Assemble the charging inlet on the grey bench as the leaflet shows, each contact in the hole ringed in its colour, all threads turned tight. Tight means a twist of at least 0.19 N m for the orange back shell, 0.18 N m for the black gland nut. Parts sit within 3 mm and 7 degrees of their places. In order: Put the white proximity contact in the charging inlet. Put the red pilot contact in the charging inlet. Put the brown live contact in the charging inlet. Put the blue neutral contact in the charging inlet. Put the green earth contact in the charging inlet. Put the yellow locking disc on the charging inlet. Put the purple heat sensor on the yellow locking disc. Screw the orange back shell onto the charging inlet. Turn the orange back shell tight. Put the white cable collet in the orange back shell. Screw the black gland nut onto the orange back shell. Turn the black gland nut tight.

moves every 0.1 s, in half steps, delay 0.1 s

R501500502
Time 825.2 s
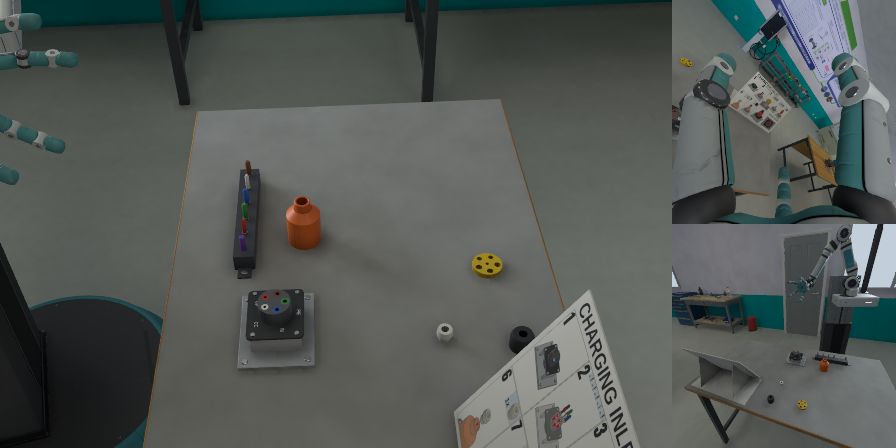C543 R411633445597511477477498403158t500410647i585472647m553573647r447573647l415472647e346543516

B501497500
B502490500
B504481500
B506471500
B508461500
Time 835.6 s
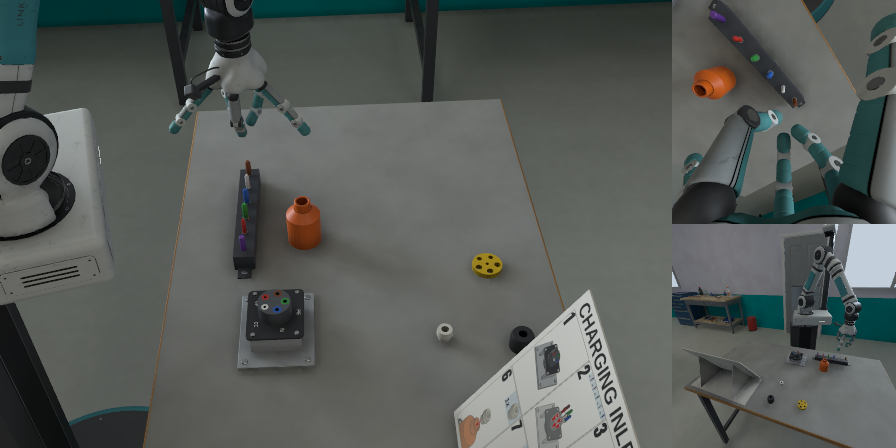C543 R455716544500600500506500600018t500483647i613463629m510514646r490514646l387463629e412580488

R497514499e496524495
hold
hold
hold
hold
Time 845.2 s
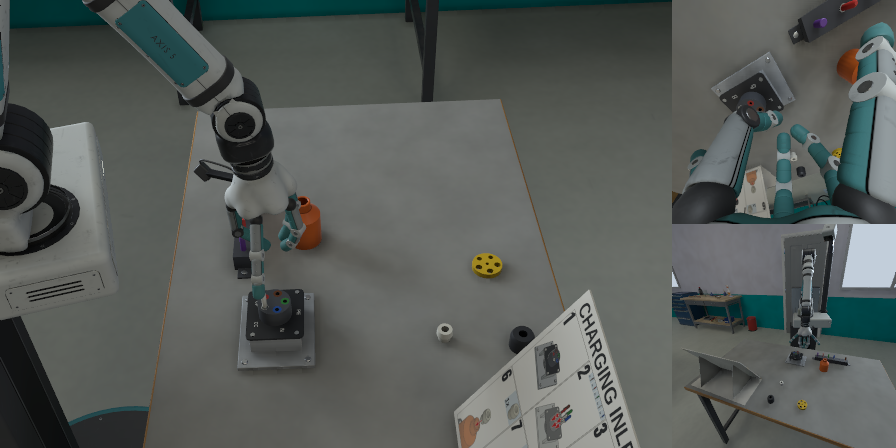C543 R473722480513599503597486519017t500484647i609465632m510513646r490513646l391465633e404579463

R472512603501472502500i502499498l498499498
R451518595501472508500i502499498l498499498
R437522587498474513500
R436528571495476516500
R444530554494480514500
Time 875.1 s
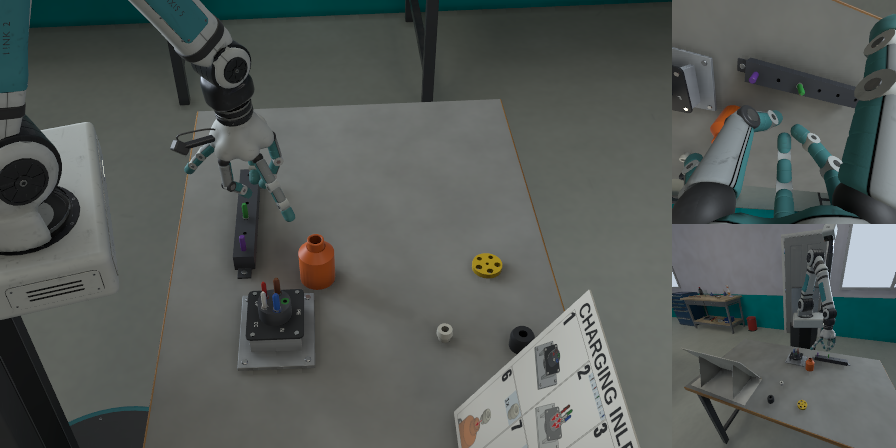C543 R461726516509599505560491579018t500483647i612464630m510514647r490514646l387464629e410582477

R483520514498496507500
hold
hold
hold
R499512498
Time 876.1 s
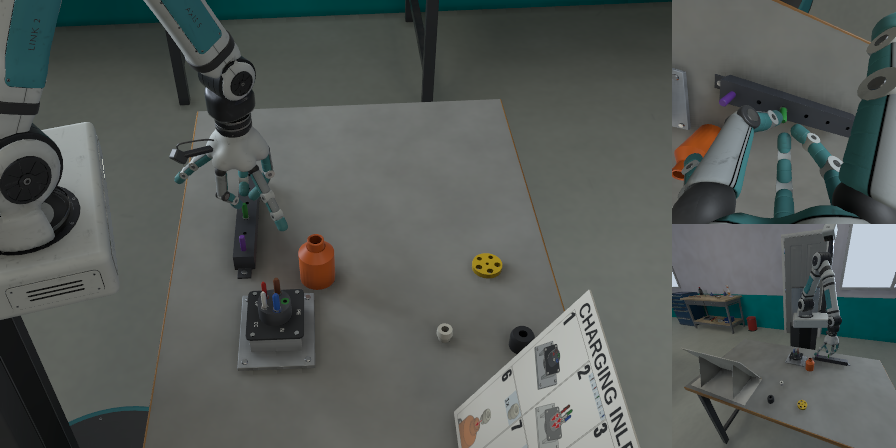C543 R455738522500600500555500583018t500483647i613463629m510514647r490514646l387463629e419588488

R497512497500502500500t500506500m496495500r503495500
Rt500506499m496495499r504495499
R499498498t500501499m497496500r503497499
Rt500508495i498501502m495493495r505494495l502501502
Rt500516489i496501504m491487489r509488490l506502505
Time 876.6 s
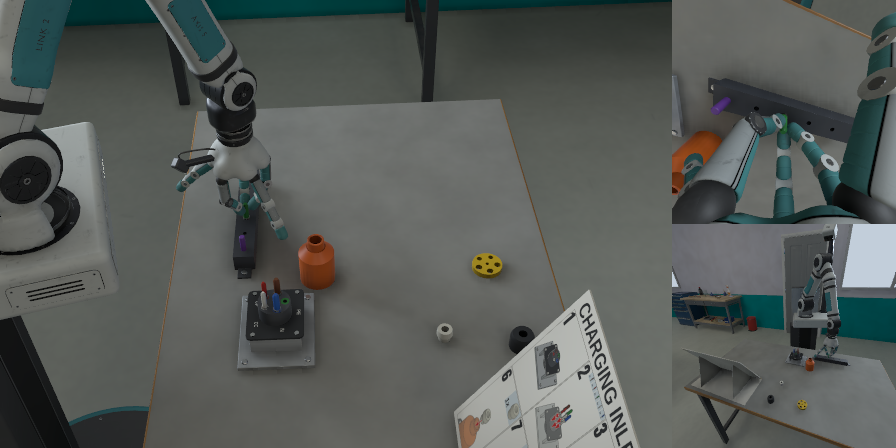C543 R455743522499600500556500583007t500489648i613463629m506509648r492510648l387463629e422589490

Rt500522485i494502505m488484485r512485487
Ri494502505r511485488l506502505
Ri494502505m489485488l506502505
R499496498i494502505l506502505
R499484498i494502504l506502504
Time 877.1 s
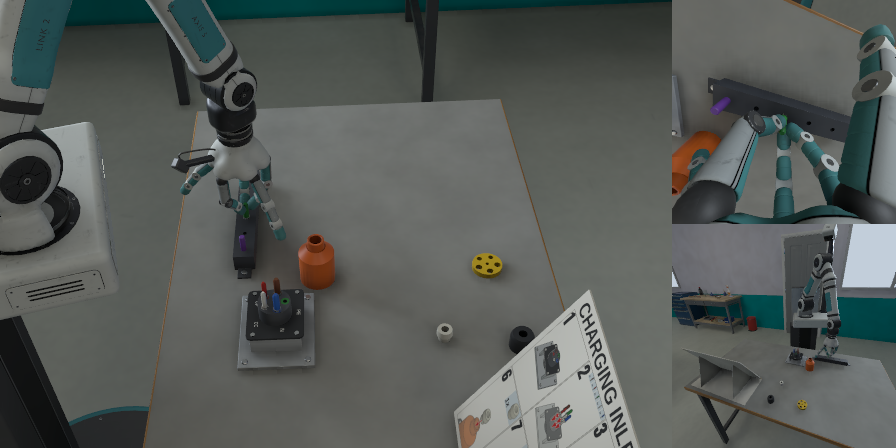C543 R455743522499600500556500583004t500490646i607466634m505507646r493509646l394466635e422590490

R499468498i494502504l506502504
R499446496i493502504l507502504
R501428489500502500500i493502504l507502504
R511424469500512500500i493502504l507502504
R523432447500524500500i493502504l506502503
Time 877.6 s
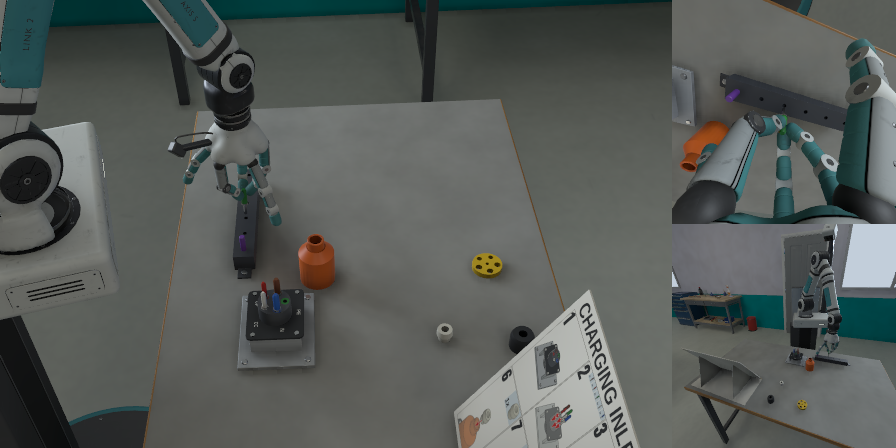C543 R455732521500600500557500582004t500490646i596469641m505507646r493509646l404469642e414584483

R538444423500534500500
R548454407500542500500
R550462400498548501500
R549470396498548501500
R543476392498548501500
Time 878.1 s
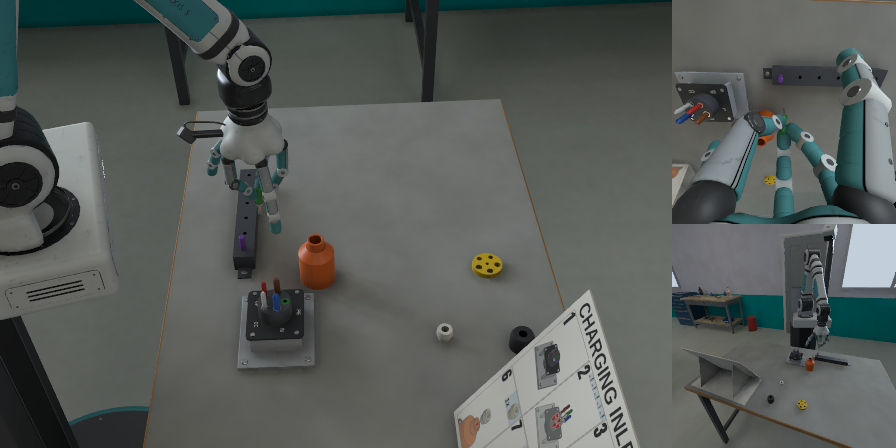C543 R465718501499600501580500559004t500490646i590471645m505507646r493509646l410471645e405579468

R537482385497550499500
R530490382497552499500
R522496386498548501500
R513510408498538501500
R505526436497528499500
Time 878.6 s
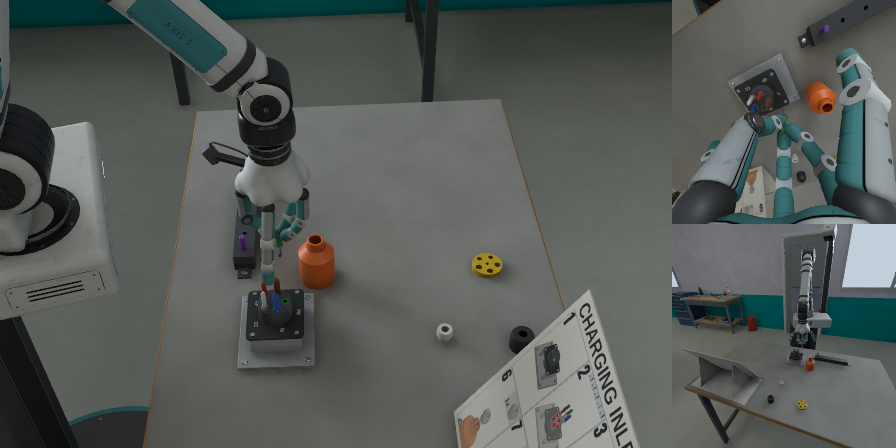C543 R474714474499600501598500522004t500490646i590471645m505507646r493509646l410471645e404579461

R502540466497516499500
R501544489
R499536498r510484488l501500501
R499524498
R499510498
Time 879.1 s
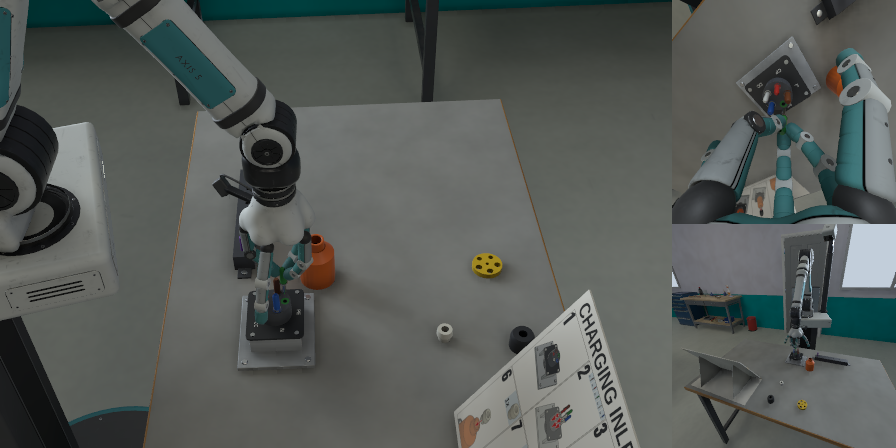C543 R476722462500600501600500504004t500490646i590471645m505507646r493509646l410471645e413581460

hold
hold
R498500501497500499500
R497504503493500498500
R497506505493500498500
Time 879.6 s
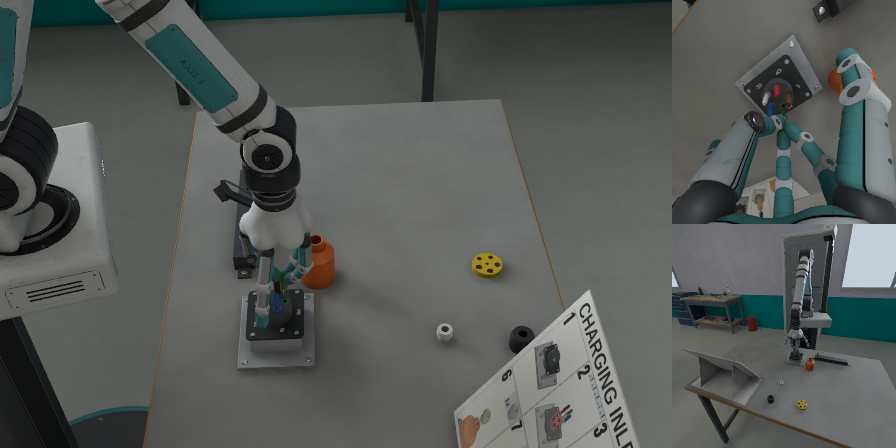C543 R476725462500600500600500504004t500490646i590471645m505507646r493509646l411471646e414581460

R497508503496500499500
R498508501497500499500
R497508499
R497510499
R499510498
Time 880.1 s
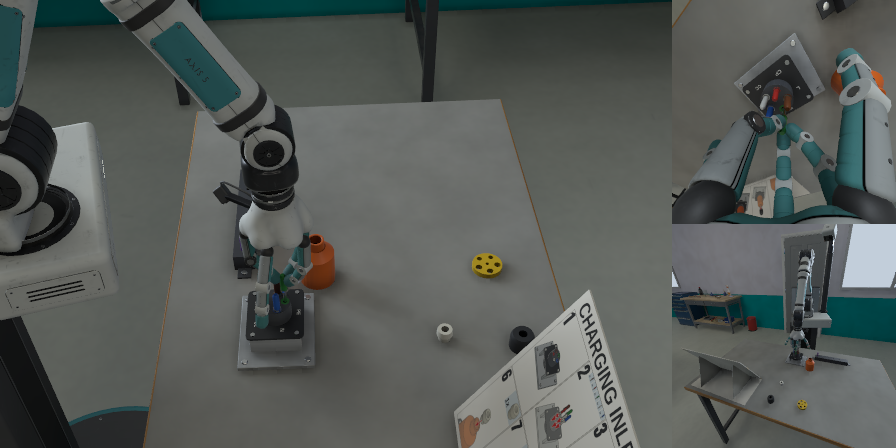C543 R476727463501600495600499505004t500490646i590471645m505507646r493509646l411471646e416582461

R499510498
R499510498
R497510499
R499508498
R499510498
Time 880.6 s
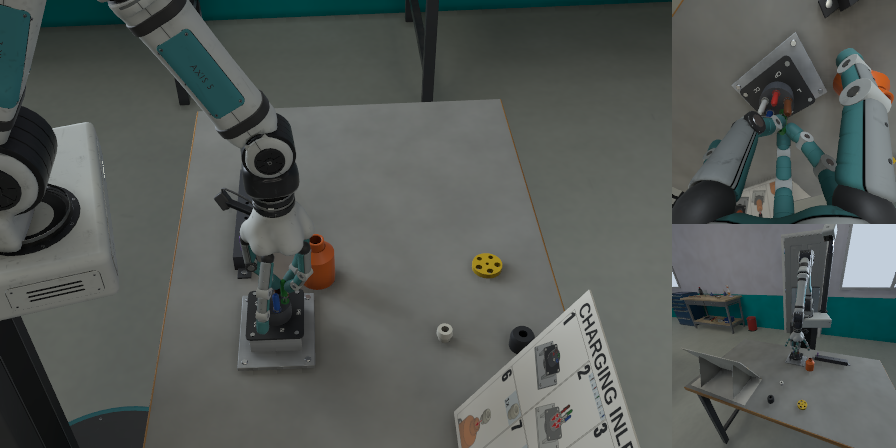C543 R476730463501600496600499505004t500490646i590471645m505507646r493509646l411471646e419583462

R499510498
R497510499
R497508499
R497506499
hold
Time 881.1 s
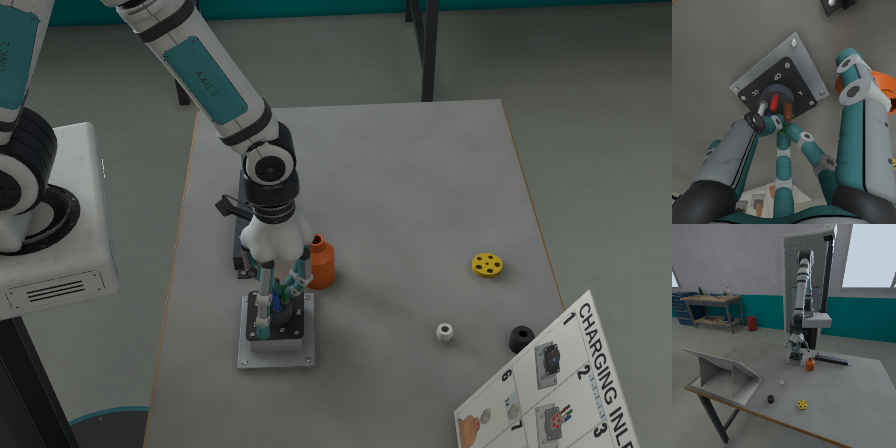C543 R476733463501600496600499504004t500490646i590471645m505507646r493509646l411471646e422584462

R499502498
hold
hold
R499498498
Rm491485489r509484488
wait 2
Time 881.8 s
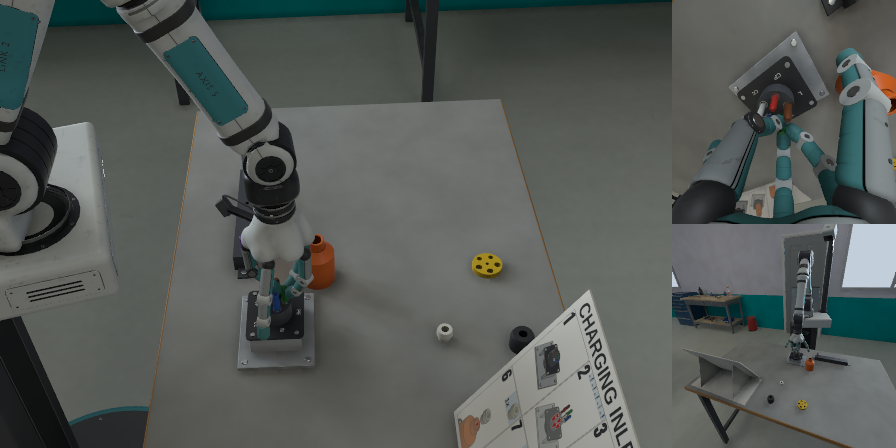C543 R476733463501600496600499504004t500490646i590471645m505507646r493508646l411471646e422584462

R497502499t500513492m494491493r506490493
Rt500502499m499498499r501498499
R497502499t500499500m500501500r500501500
hold
Rt500499500m501500500r500500499
R499498498m501501499r499500499
R497488499t500497499m502503499r498502499
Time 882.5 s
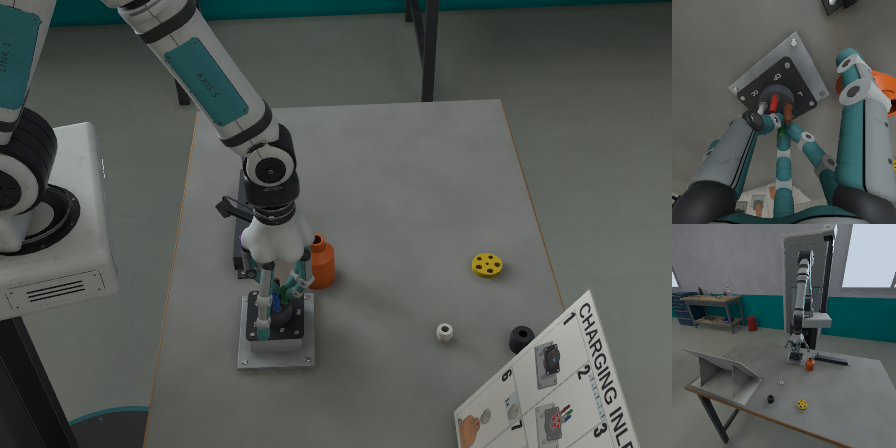C543 R476734463501600496600499505008t500488647i590471645m506508647r492510646l411471646e422584462

R500474500t500499499m500501500r499501500
R512458505500498494500t500496499i503499499m503504500r498503500l497499498
R531448511501498485500t500493501i513496493m505507501r496506501l487496493
R560460523502496472500t500490501i513496492m507509501r495508501l484495490
R588480533504494465500t500489501i511497493m507510501r494510501l484495489
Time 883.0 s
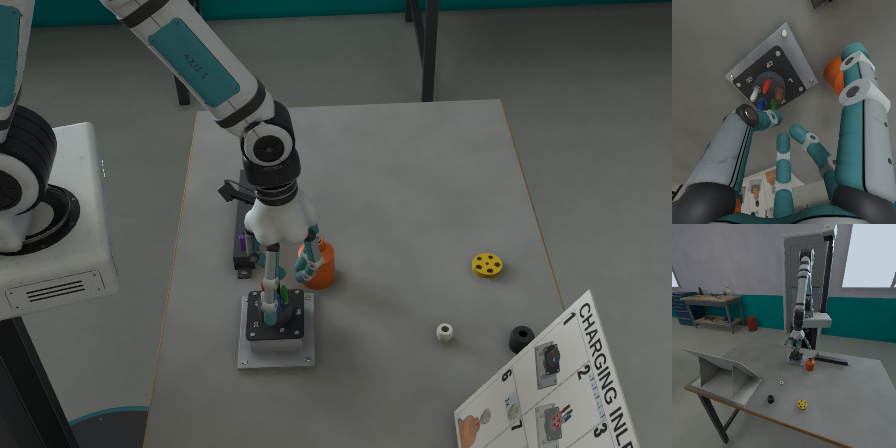C543 R481724465510599496599491506020t500481646i598468641m510514646r488515646l403468641e414581462

R605496540506494467500t500489500i508497494m507510500r494510500l491497492
R612504542506496473500t500489500i508497493m507510500r493510500l492497493
R614510541507498481500t500489500m507510500r493510500l493498494
R612514542507498487500t500490500i504499497m507510500r493509500
R612520542506498492500i507498494r496506500
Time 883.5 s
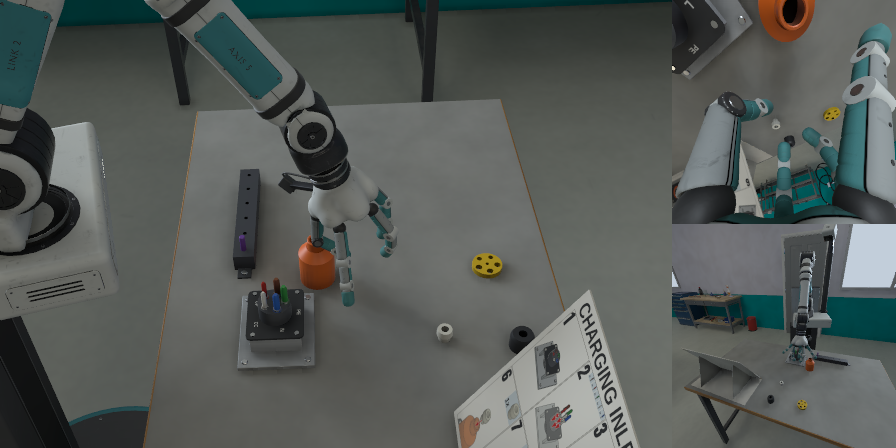C543 R510725476533595502594467508055t500464647i607465634m520528647r479529647l390464632e425585465

R609524541504500499500i506498494r498503500l498499498
R607528539502502508500i503499497
R604530538502502514500
R595530535500500519500i503499497
R583528530499500523500i503499497
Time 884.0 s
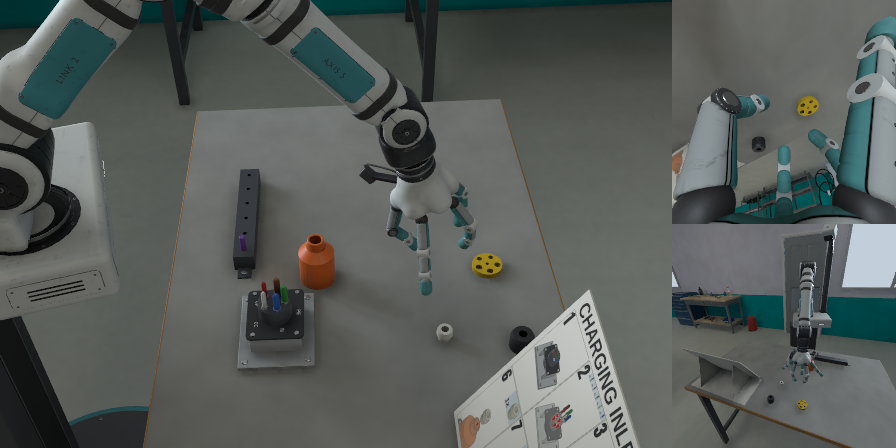C543 R540732488526596503596473507066t500459647i611464631m524533647r476533647l387463629e447600471

R574526527499502523500
R564528522497502522500
R557528520497500522500
R545526515498500520500
R528522508499502511500
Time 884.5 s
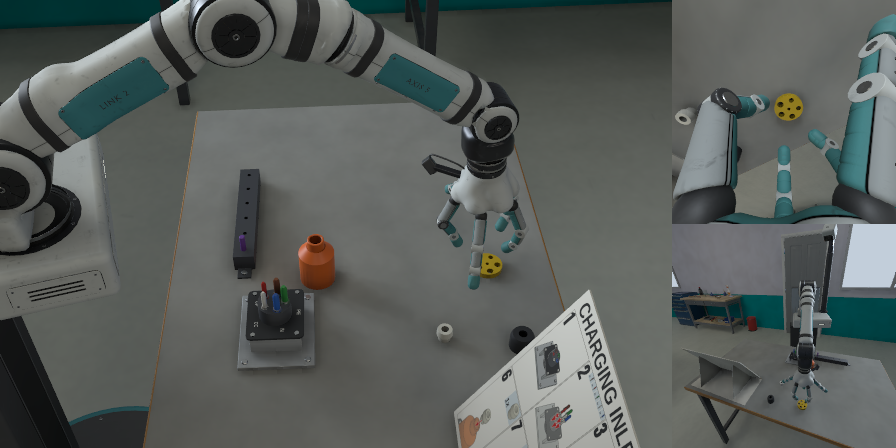C543 R556740495506600500600494507066t500459647i612464630m524533647r476533647l387463629e466625476

R512514505499502504500
hold
hold
hold
hold
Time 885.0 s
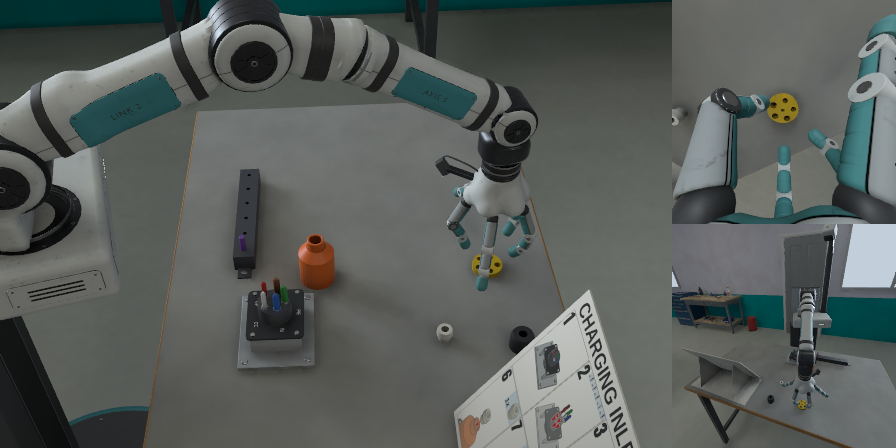C543 R560743496500600499600500506066t500459647i612464630m524533647r476533647l387463629e470635477

R499514496
R501530496
R501544496502500499500
R499548496
R497540497
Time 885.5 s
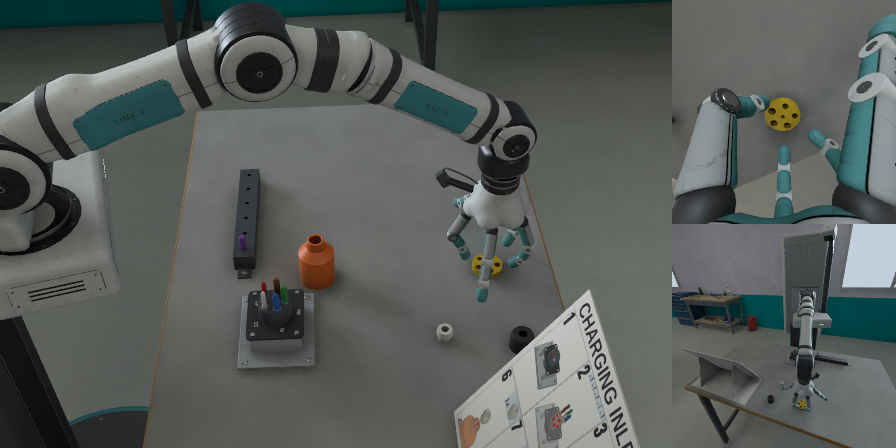C543 R560751496500600500600500506066t500459647i612464630m524533647r476533647l387463629e472639477

R499524498
R497510499
hold
hold
hold
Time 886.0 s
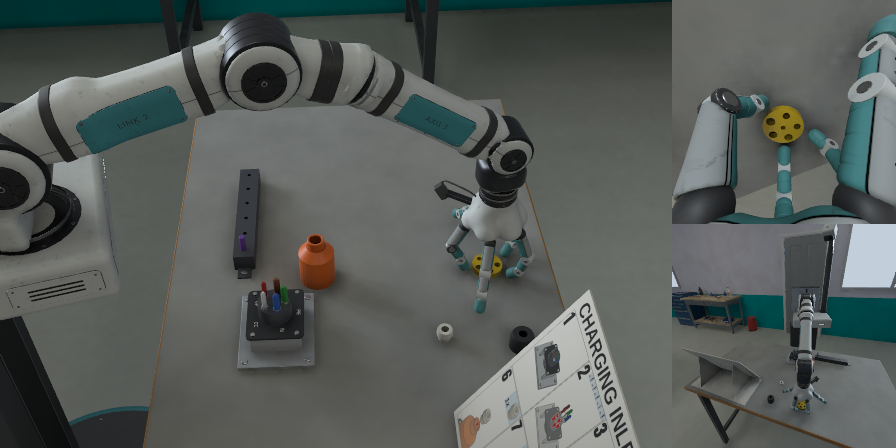C543 R560756496500600500600500506066t500459647i612464630m524533647r476534647l387463629e473643477

Rt500502500i501500499m499499500r501498500
Rt500505500m497496500r502496500
Rt500505500
Rt500505500m497496500r503496500
Rt500505500m497496500r503496500
Rt500505500m497496500r503496500
Rt500505500m497496500r503496500
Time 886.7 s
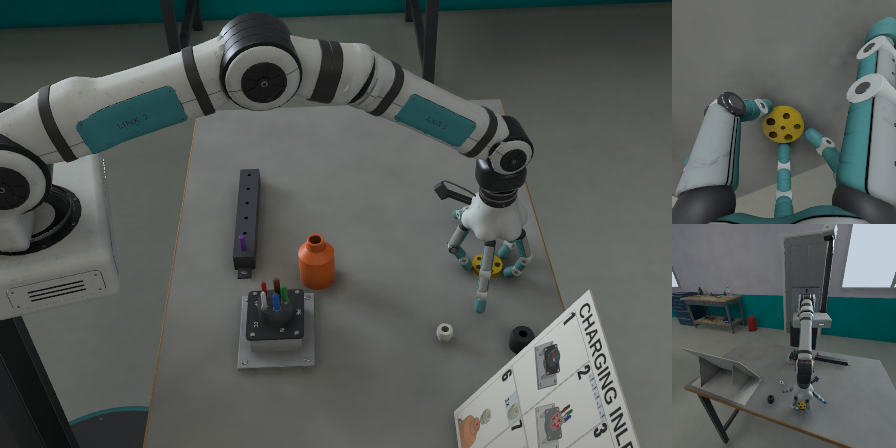C543 R560756496500600500600500506055t500466647i611464631m521529647r479530647l387463629e473643477

R499498498t500505500m497496500r503496500
R499486498t500501500m500499500r503496500
R494472495500498500500t500504498m498497499r502498499
R478454490499488498500t500509496i499500500m495493497r504494497l502501502
R457442482500478500500t500514494i496501503m492490495r506491495l506502505
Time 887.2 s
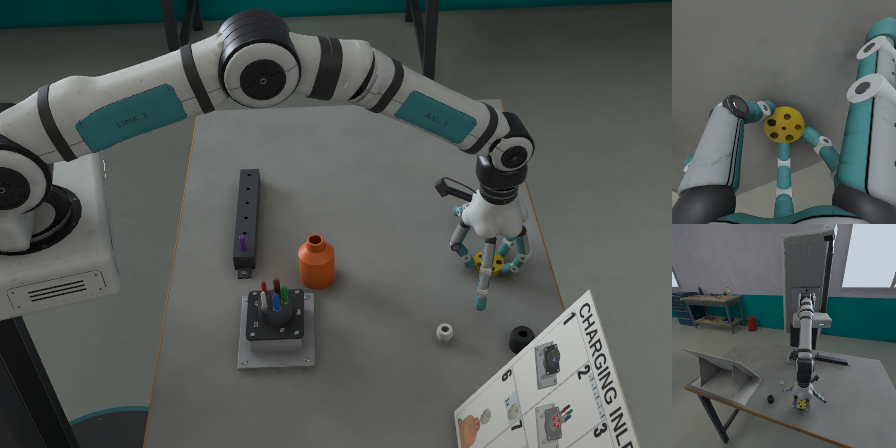C543 R560753495500600500600500506048t500469647i611464631m519526647r481526647l387463629e472640477

R431436474500468500500t500514494i494502505m492490495l507502506
R409442466500458500500i495501504r506491496l506502505
R399448461500452500500i497501502m493490495l506502505
R397452461501450502500l506502505
R395454460499448503500i499501501r507491496l506502504
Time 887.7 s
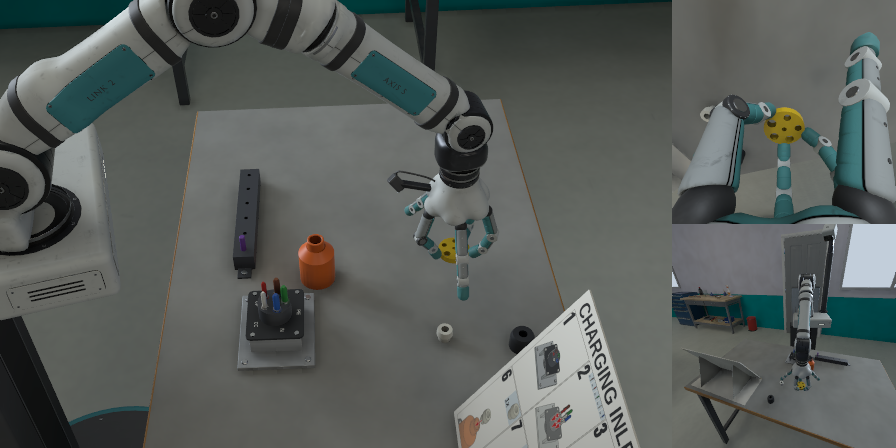C543 R541738488501600500592499538046t500471646i602467639m518526647r481526646l395466636e460614473

R392456459499448503500i496501502l503501502
R390460457501448502500
R390466457500448500500i497501502l504501502
R390470457498448501500i496501502
R390474457499448503500
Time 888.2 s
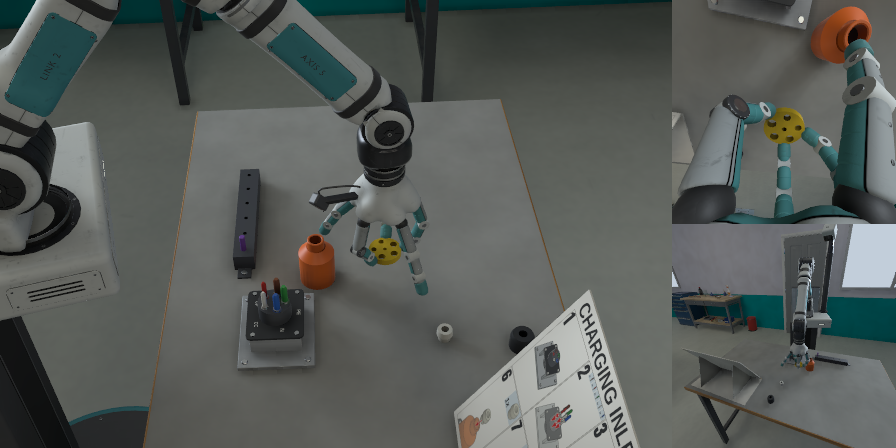C543 R512727477501600501564498577046t500471646i597468641m518525646r481526646l401468640e439593466

R391480459499448503500l504502502
R391484459499450503500i497501501l504502502
R395488460499454503500
R404496463500460500500i497501502l504501502
R428510472500470500500
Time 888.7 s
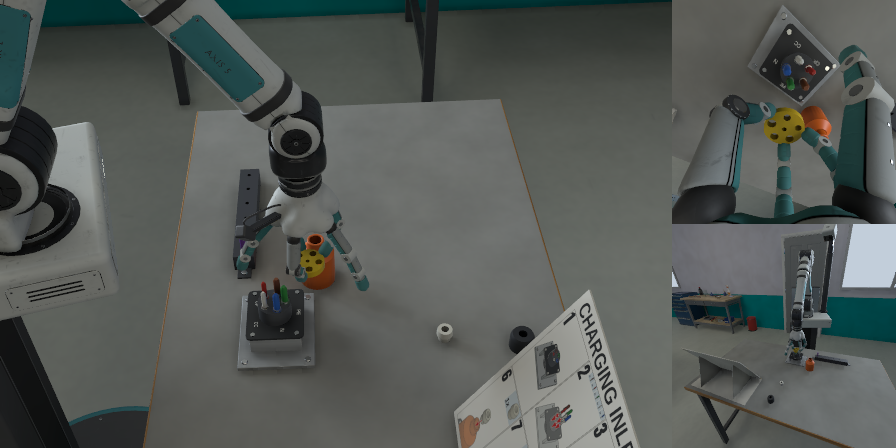C543 R482722466501600500521500598046t500471646i592470644m518525646r481526646l408470644e416582461

R457522482499482503500
R481524492499492503500
R495520497i501500499
hold
hold
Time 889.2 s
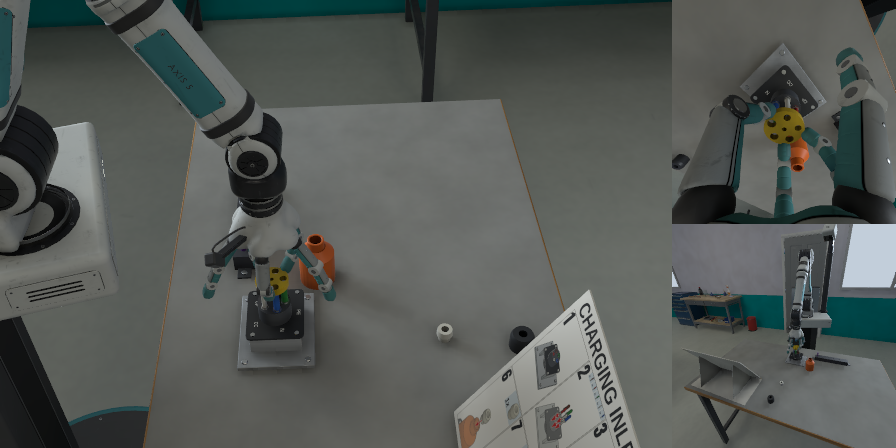C543 R471727462500600500506500600046t500471646i590470645m518525646r481526646l410471645e413581460

R499498498i499501500
hold
R499500498
R497504499500502500500
R496506501501504502500
R496508501
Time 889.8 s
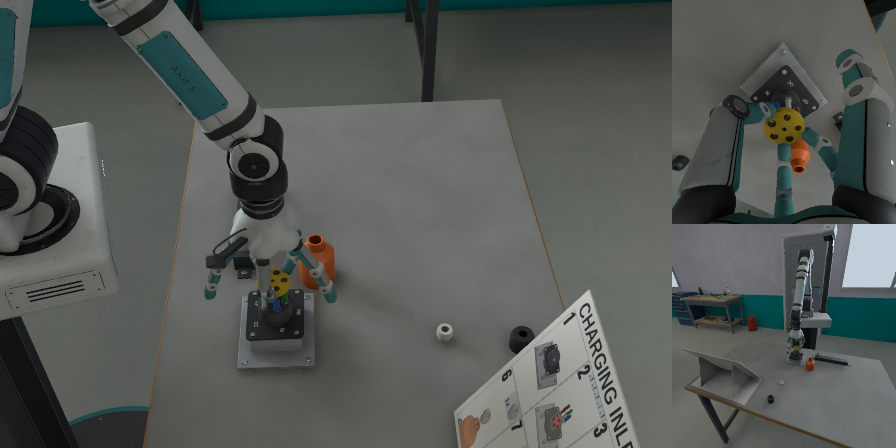C543 R472728462500600500506500600046t500471646i589471645m518525646r481526646l410471645e414581460

R497510499
R497510499
R499510498
R499510498
R499510498
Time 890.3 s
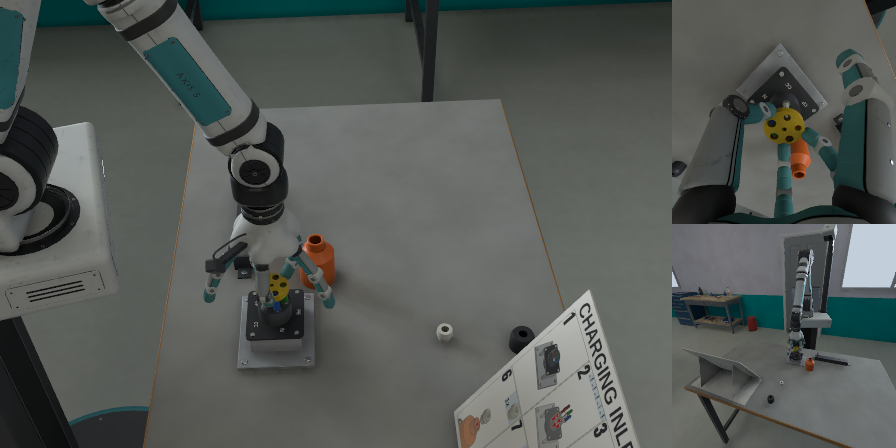C543 R471730462499600500508500600046t500471646i589471645m518525646r481526646l410471645e417582460

R497510499
R497510499
R499510498
R500510500
R500510500
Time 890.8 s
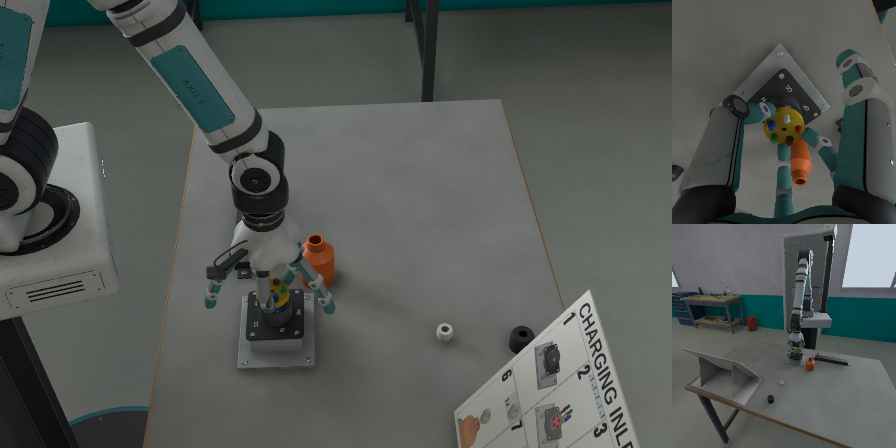C543 R471734462499600500508500600046t500471646i589471645m518525646r481526646l410471645e420583460

R497510499
R497510499
R499510498
hold
R499498498
